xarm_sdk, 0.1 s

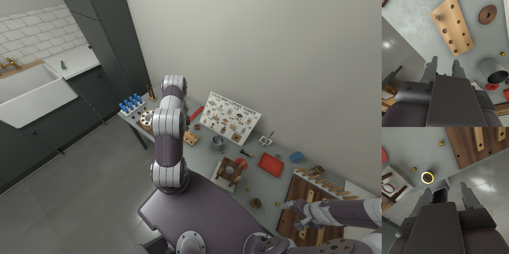R 310 -306 241, 0 1 -100, -24 -97 -1, 70. L 383 424 189, 0 0 -100, 74 -68 0, 39. Base. Head 39 54. Camera -1 46 970, 45 36 -81, 63 -78 0
right.set_servo_cartesian([309.8, -305.8, 240.6, -179.4, -0.1, -13.9])
right.set_gripper_position(637)
left.set_servo_cartesian([382.7, 424.2, 189.0, -180.0, 0.3, 47.3])
left.set_gripper_position(348)
base.move(0.0, 0.0, 0.0)
head.move(38.7, 54.5)

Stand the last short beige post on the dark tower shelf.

right.set_servo_cartesian([309.8, -305.7, 240.5, -179.5, -0.1, -13.9])
left.set_servo_cartesian([394.6, 473.2, 166.9, -179.8, -0.3, 47.3])
base.move(0.0, 0.2, 0.0)
head.move(38.6, 54.5)
